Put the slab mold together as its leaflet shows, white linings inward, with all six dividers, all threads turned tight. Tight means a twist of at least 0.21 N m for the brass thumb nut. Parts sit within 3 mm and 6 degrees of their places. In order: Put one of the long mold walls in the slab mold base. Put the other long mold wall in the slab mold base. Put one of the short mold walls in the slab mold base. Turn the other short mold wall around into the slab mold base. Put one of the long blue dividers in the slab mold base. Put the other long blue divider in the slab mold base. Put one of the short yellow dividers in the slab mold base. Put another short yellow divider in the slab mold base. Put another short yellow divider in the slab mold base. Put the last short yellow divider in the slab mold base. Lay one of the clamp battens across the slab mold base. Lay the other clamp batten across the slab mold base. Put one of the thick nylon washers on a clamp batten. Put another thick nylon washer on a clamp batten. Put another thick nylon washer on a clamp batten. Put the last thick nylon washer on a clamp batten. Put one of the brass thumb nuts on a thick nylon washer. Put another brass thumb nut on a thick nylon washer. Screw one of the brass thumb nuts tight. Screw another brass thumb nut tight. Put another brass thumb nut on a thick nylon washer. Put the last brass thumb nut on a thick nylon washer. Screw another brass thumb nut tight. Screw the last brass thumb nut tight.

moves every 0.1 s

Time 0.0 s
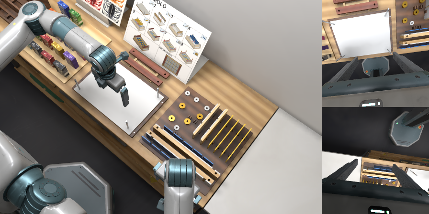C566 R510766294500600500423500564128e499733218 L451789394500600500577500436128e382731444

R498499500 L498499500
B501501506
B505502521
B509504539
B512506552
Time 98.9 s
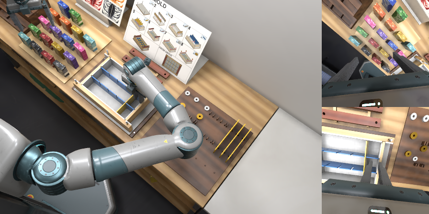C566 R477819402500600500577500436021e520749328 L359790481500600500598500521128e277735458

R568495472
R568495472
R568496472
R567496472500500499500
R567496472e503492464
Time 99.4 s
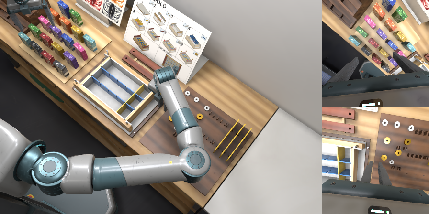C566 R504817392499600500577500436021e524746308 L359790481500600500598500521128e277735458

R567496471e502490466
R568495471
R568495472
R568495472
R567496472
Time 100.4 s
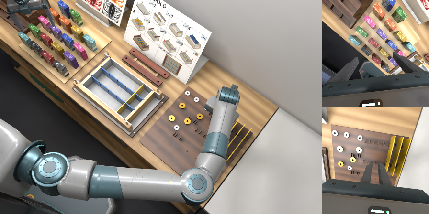C566 R557815371499600500577501436021e524743292 L359790481500600500598500521128e277735458

R546502480
R530508487
R515508494
hold
R501500499
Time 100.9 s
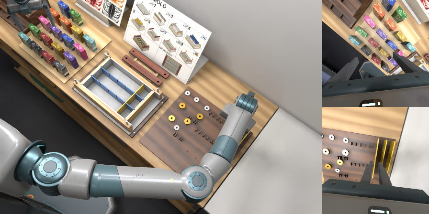C566 R572817364499600500577500436021e524744294 L359790481500600500598500521128e277735458

hold
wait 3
R498498500
hold
hold
R498498500
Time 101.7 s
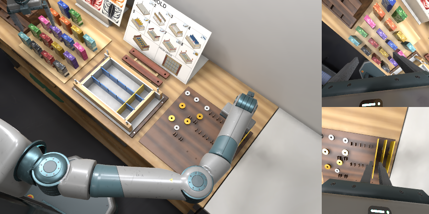C566 R572817364500600500577500436021e524744294 L359790481500600500598500521128e277735458

hold
hold
R498508500
R498518500
R498530500
R499535500e499511508
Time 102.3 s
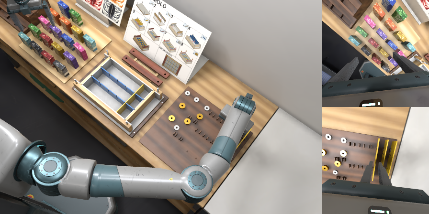C566 R572823365500600500577500436021e524745294 L359790481500600500598500521128e277735458

R499532500e499509507
R499525499
R499515500
hold
hold
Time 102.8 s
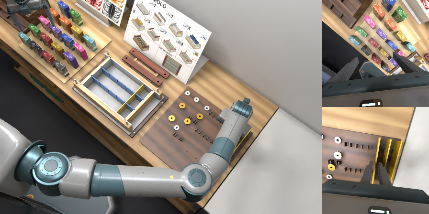C566 R572832365500600500577500436021e524748296 L359790481500600500598500521128e277735458

hold
hold
R498498499500500500479
hold
hold
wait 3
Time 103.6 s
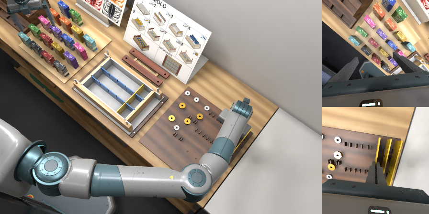C566 R572832365500600500577500436003e524748296 L359790481500600500598500521128e277735458

R499488500
R497476501
R487462505
R474455511
R457460520
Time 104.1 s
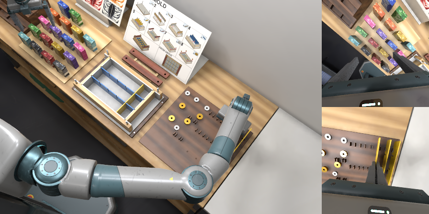C566 R569823366500600500577500436003e524745294 L359790481500600500598500521128e277735459

R445469526
R437478530
R434482532
R433483532e501494516
R433484531e501494521
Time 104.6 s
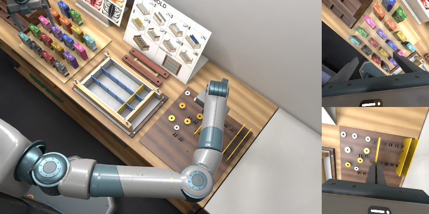C566 R546813378501600500577499436003e524742295 L359790481500600500598500521128e277735458

R433483531e501495525
R433483532 Le503500501
R433483531
R433483532
R433484531
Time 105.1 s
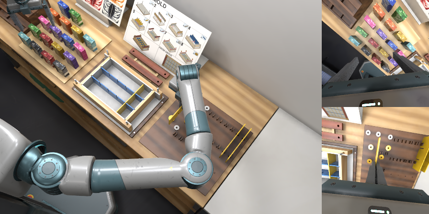C566 R520807391501600500577499436003e524740305 L359790481500600500598500521128e277734459

R433484531
R433483531
R433483531
R434483531
R434483531
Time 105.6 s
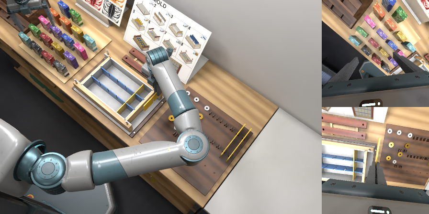C566 R493800403500600500577499436003e522739323 L359790481500600500598500521128e277734458

R434483531
R434483531
R434484531
R434484531
R434484531
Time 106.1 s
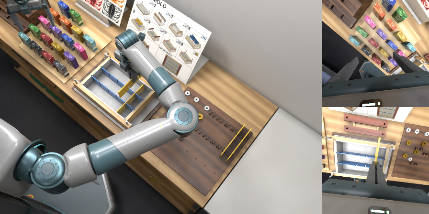C566 R470795415500600500577499436003e514737347 L359790481500600500598500521128e277734458

R434483531e466489558 Le502500501
R434485531e463489557
R436489530e461490554
R443501527
R452514522
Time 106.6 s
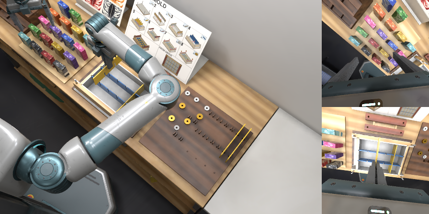C566 R441789429501600499577499436003e500733369 L358790481500600500598500521128e277734458

R467528514
R480535508
R491537503
R497536500
R499533499
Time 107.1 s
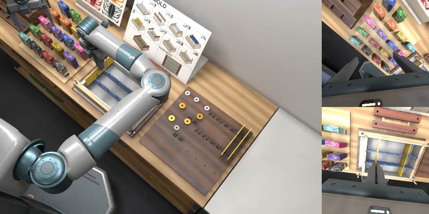C566 R432802434500600499577499436003e494740375 L359790481500600500598500521128e277734458

R500528498
R500518499
hold
hold
hold
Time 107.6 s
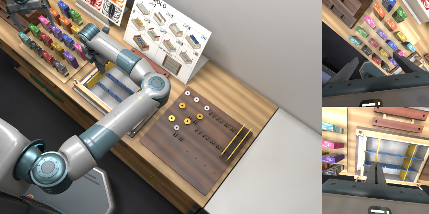C566 R432810434500600500577500436003e494745375 L358790481500600500598500521128e277734458

hold
hold
hold
R501500498
R502500497
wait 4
R501500499
R501502499
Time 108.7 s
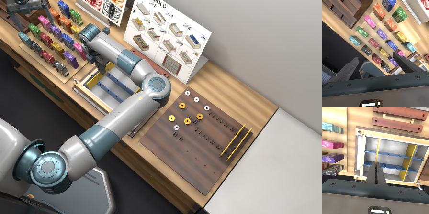C566 R432810433500600500577500436003e494745375 L358790481500600500598500521128e277734458

R501505498
R501506498
R501507498
R501506498
R500507498
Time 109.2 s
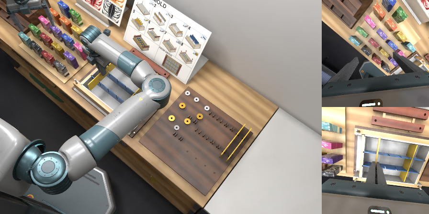C566 R433813433500600500577500436003e494747374 L358790481500600500598500521128e277734458

R500507499
R500507499
R500507499
R500507498
R500507498
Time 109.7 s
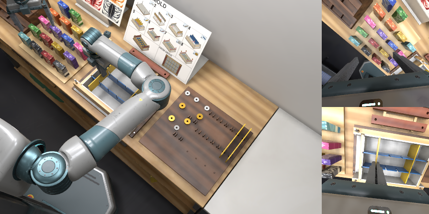C566 R433816433500600500577500436003e494748374 L358790481500600500598500521128e277734458

R500506498
R501506498
R501506499
R501507499
R500507499
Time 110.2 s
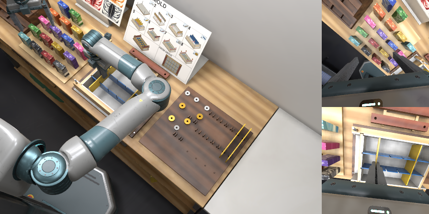C566 R433819433500600500577500436003e494750374 L358790481500600500598500521128e277734458

R500507499
R500507499
R500507498
R500507498
R500507498
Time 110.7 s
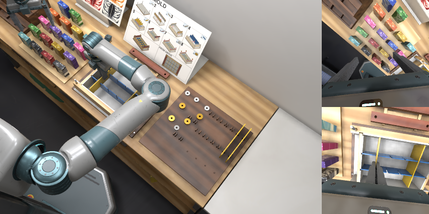C566 R433822433500600500577500436003e494752374 L358790481500600500598500521128e277734458

R501507498
R500506499
R500506499
R500506499
R501507499
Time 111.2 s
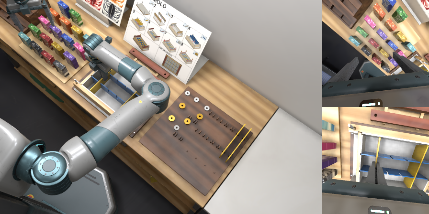C566 R433825433500600500577500436003e493754374 L358790481500600500598500521128e277734458

R501507499
R500507499
R500507498
R500506498
hold
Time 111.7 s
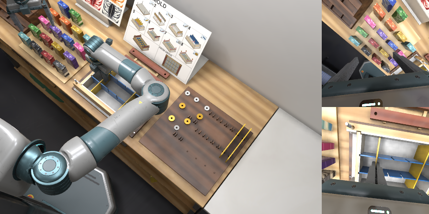C566 R433829433500600500577500436003e493756373 L358790481500600500598500521128e277734458

hold
hold
hold
R500500499500500500515
hold
R500500499
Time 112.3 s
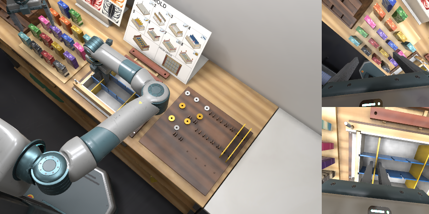C566 R433829433500600500577500436018e493756373 L358790481500600500598500521128e277734458

hold
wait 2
R501488498
R503478497
R517469491
R532469482500500500503
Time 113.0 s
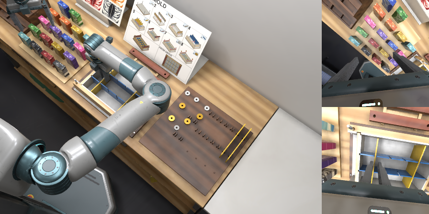C566 R435823432500600500577500436018e494753373 L358790482500600500598500521128e277734458

R549477474
R559485468e538486454
R564492466
R566495465
R566495465
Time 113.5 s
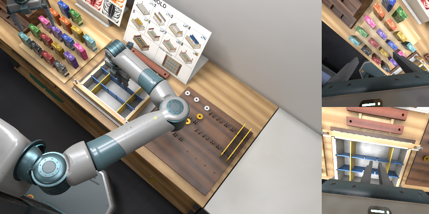C566 R459818420500600500577500436021e509748355 L359790481500600500598500521128e277734458

R565496465
R565496465
R566496465
R566496465
R566496465e515493448
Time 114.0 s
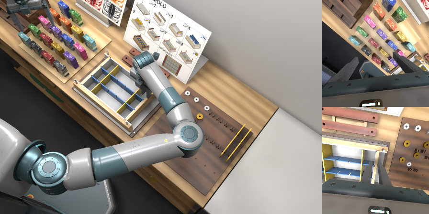C566 R483816408500600500577500436021e520746331 L359790481500600500598500521128e277734458

R565496465e513491448
R565495465
R565495465
R566495466
R566495466
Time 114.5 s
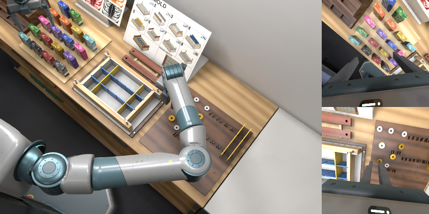C566 R512815393500600500577500436021e524743310 L359790481500600500598500521128e277734458

R565496465
R565496465
R565496465
R565495465e500493477
R565495465
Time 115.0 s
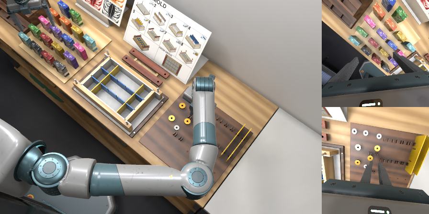C566 R539814379499600500577500436021e524742296 L359790481500600500598500521128e277734458

R565495466
R565495466
R564495466
R564496466
R562499466
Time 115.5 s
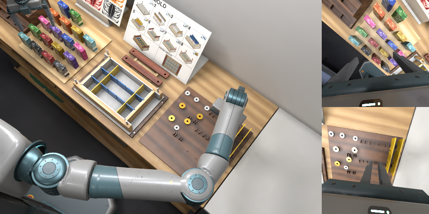C566 R562812367499600500577501436021e524741291 L359790481500600500598500521128e277734458

R557502469
R542509477
R525514486
R510513494
hold
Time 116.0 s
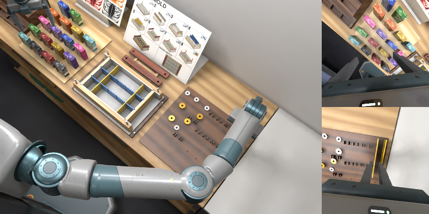C566 R579817359499600500577500436021e524742293 L359790481500600500598500521128e277734458

R500502500
R499499500
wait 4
R497498500
R497497501
hold
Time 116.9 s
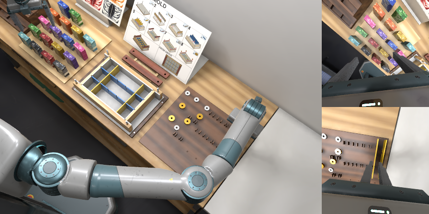C566 R579817359500600500577500436021e524743293 L359790481500600500598500521128e277734458

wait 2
R498499499
hold
R498502499
R498510500
R498520500
